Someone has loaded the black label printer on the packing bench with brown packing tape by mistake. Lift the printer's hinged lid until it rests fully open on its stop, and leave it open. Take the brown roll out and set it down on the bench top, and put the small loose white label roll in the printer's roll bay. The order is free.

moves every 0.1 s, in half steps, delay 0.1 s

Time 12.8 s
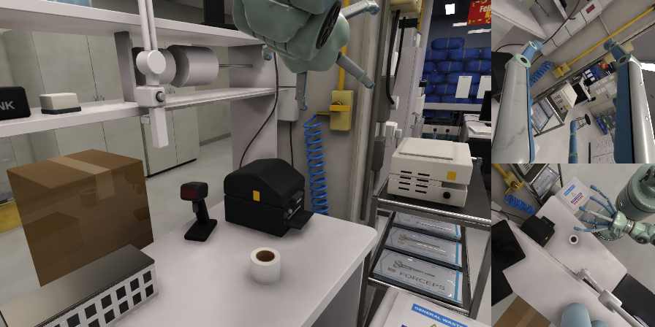C517 R535491388535508593594497466182t500400692i595469692m559581692r441581692l405469692e523439297

hold
Rt500511505i495502503m497495503r503495503l505502503
Rt500553514i474508510m484478510r516478510l526508510
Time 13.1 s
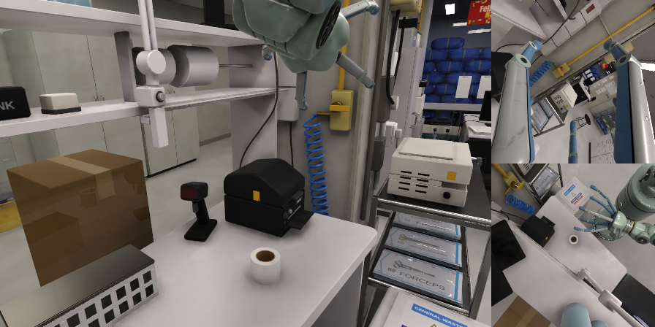C517 R535491388535508593594497466182t500400692i595469692m559581692r441581692l405469692e523439297

Rt500598509i444518514m465452514r535452514l556518514
Rt500627483i429523509m458443510r542443510l571523509
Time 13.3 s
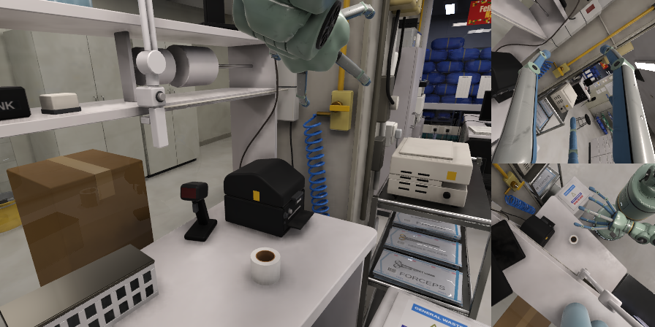C517 R535491388535508593594496466143t500435703i580474698m549568698r451568698l420474698e523439297

Rt500614457i439520502m463450503r537450503l561520502
Rt500565465i467511499l533511499
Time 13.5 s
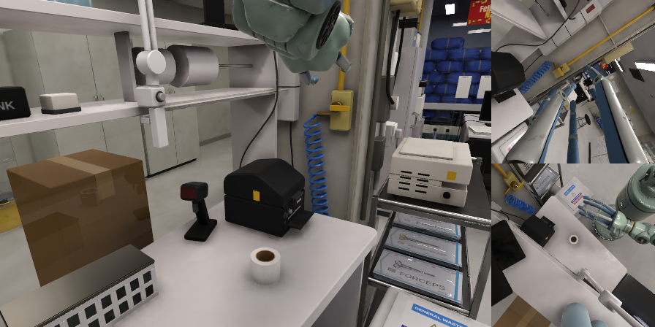C517 R535491388535508593594496466051t500524694i532490706m521529706r479529706l468490706e523439297

Rt500516489i494502500m494492499r506492499l506502500
Rt500496504i501500499m499499498r501499498l499500499
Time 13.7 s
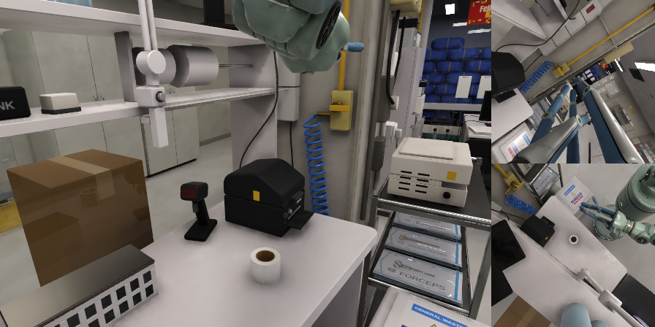C517 R535491388535508593594496466049t500565667i512496705m508511705r492511705l488496705e523439297

Rt500480513i491503487m498497487r502497487l509503487
Rt500461518i494502462m497496463r503496463l506502462
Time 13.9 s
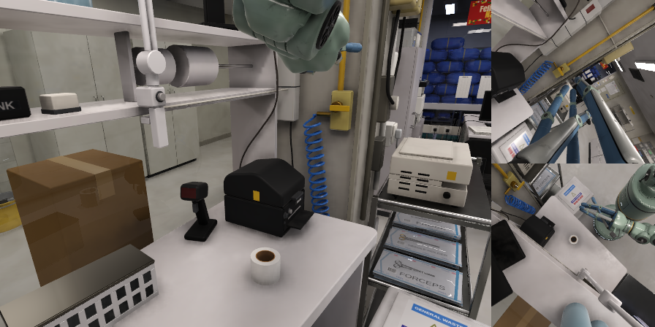C517 R535491388535508593594496466044t500559673i513496704m508511704r492511704l487496704e523439297

Rt500449517i502499439m501501439r499501439l498499439
Rt500460511i507498447m503504447r497504447l493498447
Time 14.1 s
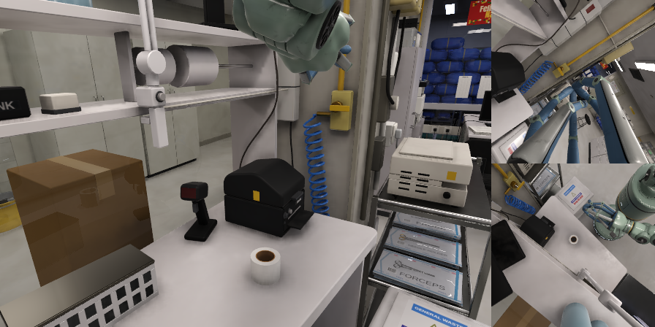C517 R535491388535508593594496466021t500533686i505498680m505507680r495507680l495498680e523439297

Rt500472509i508497471m502503464r498503463l492497471
Rt500469517i504499486m499499482r501499482l496499486
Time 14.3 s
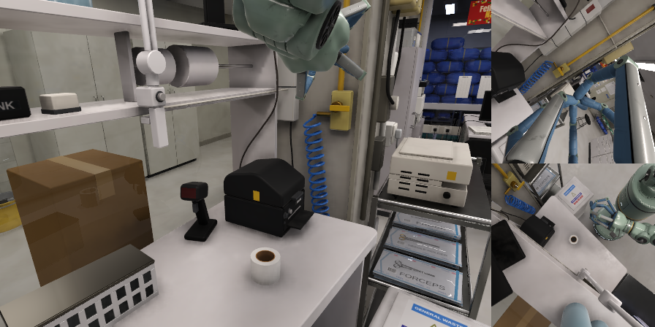C517 R535491388535508593594496466020t500520685i512496642m508512645r492512645l488496642e523439297

Rt500491502m501502494r499502494
hold
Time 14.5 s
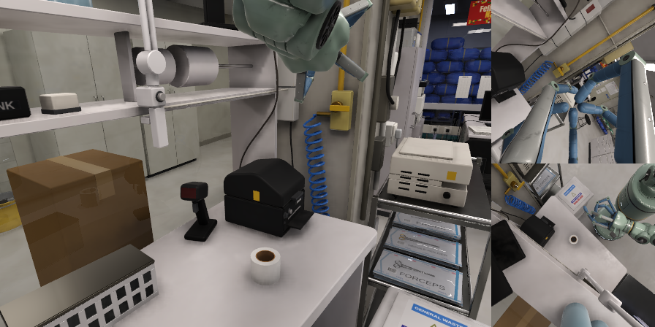C517 R535491388535508593594496466012t500508690i514495635m509512637r491512637l486495635e523439297

R502502504499500508500t500493503i501500499l499500499
R503506510500502520500t500498500
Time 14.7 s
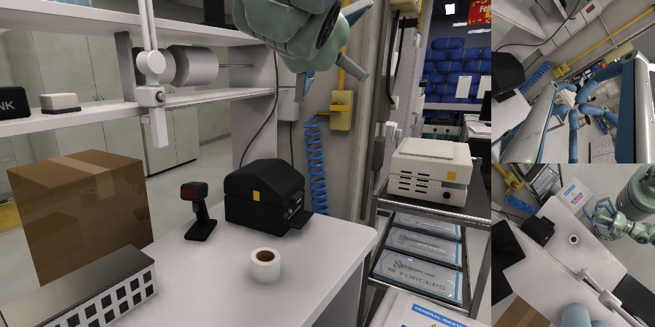C517 R535491388535508593594497466009t500501692i515495634m509512634r491512634l485495634e523439297

R505512518501506536500
R508516529500508552500
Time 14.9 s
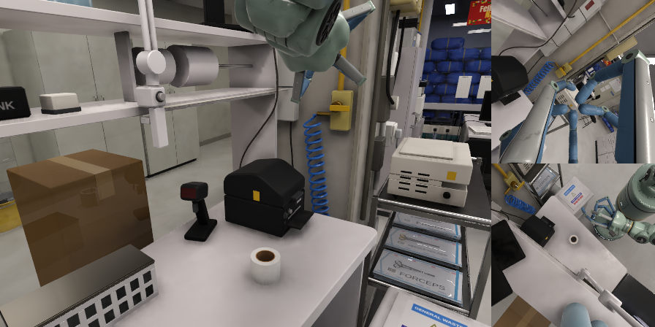C517 R536492389535511593593506465008t500500692i515495633m509513634r491513633l485495633e524438298

R511520535501508564500
R513522535500510572500
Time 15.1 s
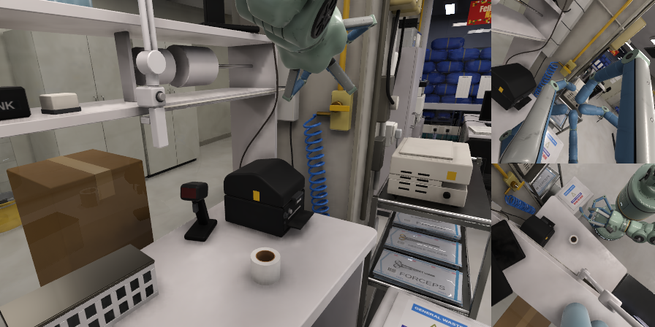C517 R536495393535518592589525461009t500500692i515495633m509513634r491513633l485495633e526436300

R511522535500514574500e540472533
R511522537500516574500e539472535
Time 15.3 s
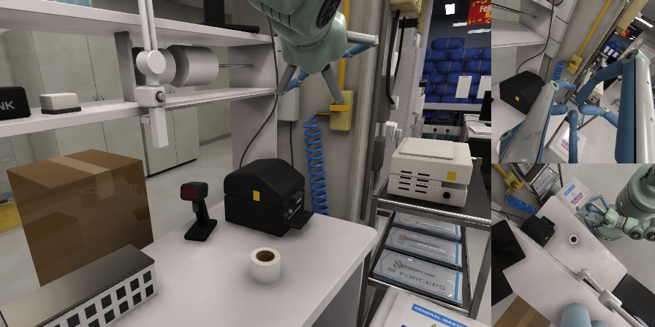C517 R538498396533527591577548458009t500500692i515495633m509513634r491513633l485495633e529434302

R513524537498518572500
R513522535498520572500
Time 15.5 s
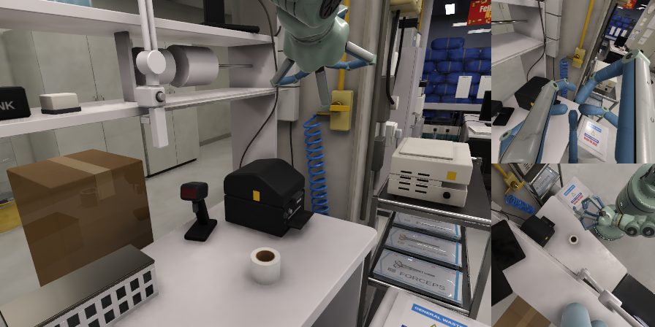C517 R539501400530535589559566454009t500500692i515495633m509513634r491513633l485495633e533431306

R515524535497522572500
R515524535497524572500
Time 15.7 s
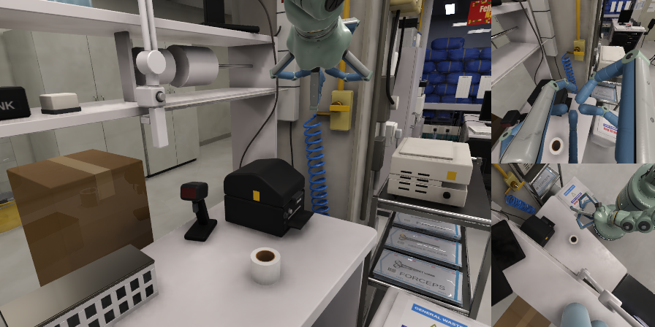C517 R540504404527543586535579449009t500500692i515495633m509513634r491513633l485495633e536429310

R513524535495528570500
R514524533495528568500
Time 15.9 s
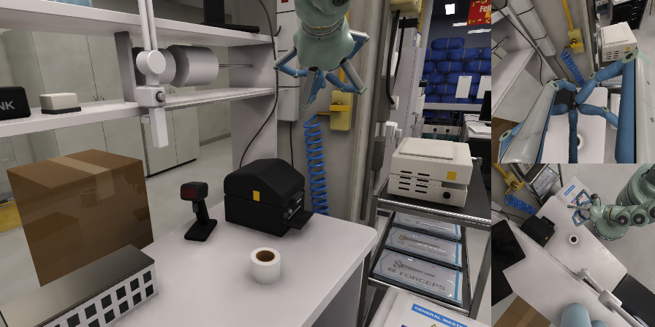C517 R541507407523551583509584446009t500500692i515495633m509513634r491513633l485495633e540427313

R515524535495530568500e541488539
R516524533493532568500
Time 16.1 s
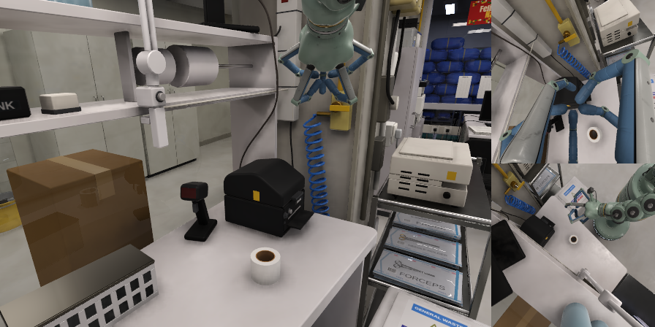C517 R543510411519557580482582445009t500500692i515495633m509513634r491513633l485495633e543426317

R515526535491534567500
R515526535491534567500
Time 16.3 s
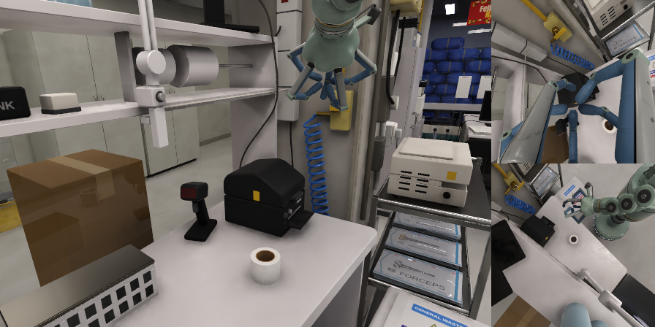C517 R544513414513564576456572447009t500500692i515495633m509513634r491513633l485495633e548425322

R518526533491536567500
R518528531489536565500
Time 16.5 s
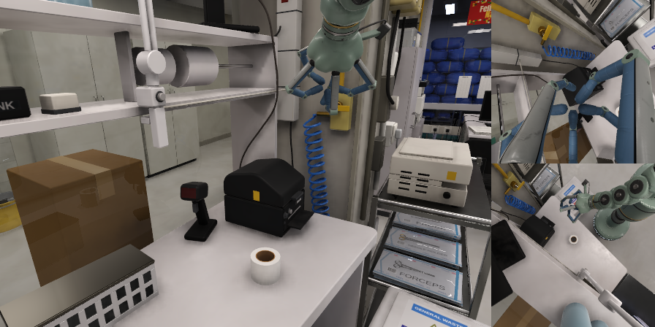C517 R545517418507569572433557452009t500500692i515495633m509513634r491513633l485495633e552424327

R519530534487538563500
R520532532487538563500
